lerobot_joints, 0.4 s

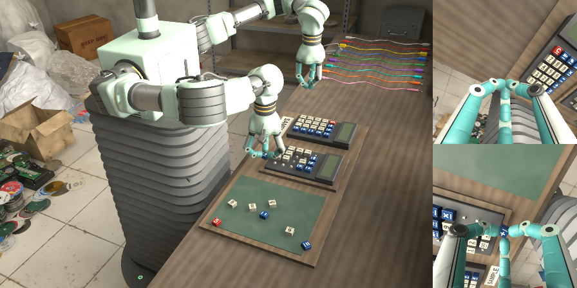R joints 106 19 -107 114 -107 88 78, 410 -41 57, -1 0 -100, -98 20 1, 17, tips 0 -17 133, 13 8 132, -14 8 132. L joints 107 61 -97 116 -117 115 -12, 425 315 122, 0 0 -100, 88 -48 -1, 0, tips 0 9 147, 7 -2 147, -6 -3 147. Torso joints 317. Base. Camera 769 -892 744, -43 70 -57, 88 47 -8
{"right_j1.pos": 105.6, "right_j2.pos": 19.3, "right_j3.pos": -106.7, "right_j4.pos": 114.3, "right_j5.pos": -106.5, "right_j6.pos": 87.9, "right_j7.pos": 77.5, "right_grip.pos": 12, "right_thumb_x.pos": 0.0, "right_thumb_y.pos": -17.0, "right_thumb_z.pos": 132.6, "right_index_x.pos": 13.5, "right_index_y.pos": 7.9, "right_index_z.pos": 132.1, "right_middle_x.pos": -14.2, "right_middle_y.pos": 8.0, "right_middle_z.pos": 132.1, "left_j1.pos": 107.1, "left_j2.pos": 60.8, "left_j3.pos": -97.1, "left_j4.pos": 115.6, "left_j5.pos": -117.4, "left_j6.pos": 114.9, "left_j7.pos": -12.0, "left_grip.pos": 0, "left_thumb_x.pos": 0.0, "left_thumb_y.pos": 8.8, "left_thumb_z.pos": 146.6, "left_index_x.pos": 6.8, "left_index_y.pos": -2.5, "left_index_z.pos": 146.5, "left_middle_x.pos": -6.2, "left_middle_y.pos": -2.6, "left_middle_z.pos": 146.7, "t1.pos": 317.1, "forward.pos": 0.0, "left.pos": 0.0, "turn_left.pos": 0.0}

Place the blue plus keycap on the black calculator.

{"right_j1.pos": 102.8, "right_j2.pos": 18.5, "right_j3.pos": -104.2, "right_j4.pos": 107.0, "right_j5.pos": -108.7, "right_j6.pos": 92.2, "right_j7.pos": 116.2, "right_grip.pos": 1, "right_thumb_x.pos": 0.0, "right_thumb_y.pos": -13.5, "right_thumb_z.pos": 130.2, "right_index_x.pos": 10.5, "right_index_y.pos": 5.4, "right_index_z.pos": 130.1, "right_middle_x.pos": -11.2, "right_middle_y.pos": 5.1, "right_middle_z.pos": 130.1, "left_j1.pos": 107.2, "left_j2.pos": 60.8, "left_j3.pos": -97.1, "left_j4.pos": 115.5, "left_j5.pos": -117.4, "left_j6.pos": 115.0, "left_j7.pos": -12.1, "left_grip.pos": 0, "left_thumb_x.pos": 0.0, "left_thumb_y.pos": 5.3, "left_thumb_z.pos": 144.7, "left_index_x.pos": 1.7, "left_index_y.pos": 1.2, "left_index_z.pos": 144.2, "left_middle_x.pos": -1.4, "left_middle_y.pos": 0.2, "left_middle_z.pos": 143.9, "t1.pos": 316.4, "forward.pos": 0.0, "left.pos": -0.1, "turn_left.pos": 0.0}
